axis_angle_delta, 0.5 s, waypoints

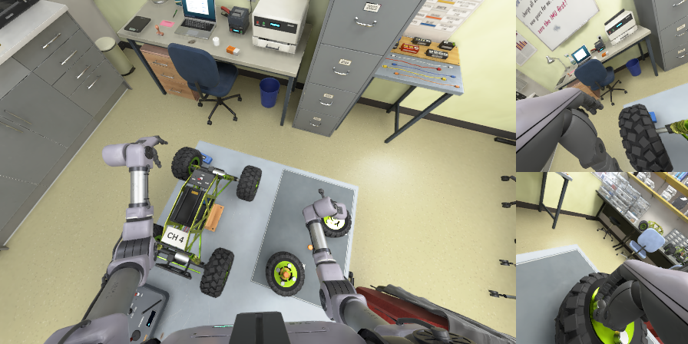R 342 -391 857, 0 0 -100, -2 -100 0, 10, tips 12 33 124, 21 58 125, 5 58 125, -12 42 56, -28 39 52. L 592 424 1073, 0 0 -100, -100 0 0, 96, tips 15 12 123, 26 -105 124, 5 -106 125, -16 -106 122, -40 -102 103. Base. Camera 216 -2 1773, 36 -1 -93, -4 -100 0

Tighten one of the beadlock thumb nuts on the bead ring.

right position: 0.2 0.0 0.0; rotation: 0.00 -0.03 1.00 7.7; gripper: 1.2; thumb: -0.1 0.0 0.0; index: 0.0 0.1 0.0; middle: 0.0 0.1 0.0; ring: 0.0 -0.1 0.0; little: 0.0 -0.1 0.0
left position: 0.0 0.0 0.0
base: 0.0 0.0 0.0
